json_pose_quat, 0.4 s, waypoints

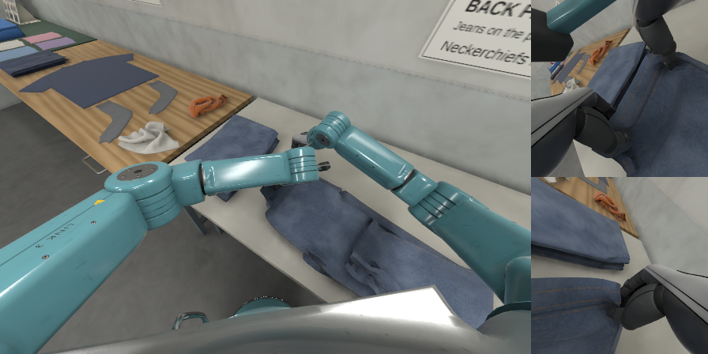R 568 -190 910, -2 -1 -100, 99 15 -2, 1, tips 18 40 123, 21 58 125, 4 55 124. L 462 -82 911, -2 -1 -100, -90 -44 2, 3, tips 16 -39 123, 18 -59 125, 4 -56 124. Base. Head -8 52. Camera 131 -10 1389, 61 -9 -79, -14 -99 0
{"right": {"position": [0.568, -0.190, 0.910], "rotation": [0.005, -0.653, -0.757, 0.008], "gripper": 0.001, "thumb": [0.018, 0.040, 0.123], "index": [0.021, 0.058, 0.125], "middle": [0.004, 0.055, 0.124]}, "left": {"position": [0.462, -0.082, 0.911], "rotation": [0.008, 0.849, -0.529, -0.008], "gripper": 0.003, "thumb": [0.016, -0.039, 0.123], "index": [0.018, -0.059, 0.125], "middle": [0.004, -0.056, 0.124]}, "base": [0.000, 0.000, 0.000], "head": [-0.139, 0.908]}

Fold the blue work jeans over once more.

{"right": {"position": [0.544, -0.215, 0.944], "rotation": [0.001, -0.625, -0.781, 0.005], "gripper": 0.000, "thumb": [0.019, 0.065, 0.111], "index": [0.020, 0.040, 0.117], "middle": [0.005, 0.047, 0.121]}, "left": {"position": [0.437, -0.108, 0.945], "rotation": [0.001, 0.839, -0.545, -0.005], "gripper": 0.000, "thumb": [0.019, -0.064, 0.112], "index": [0.019, -0.039, 0.117], "middle": [0.005, -0.050, 0.121]}}
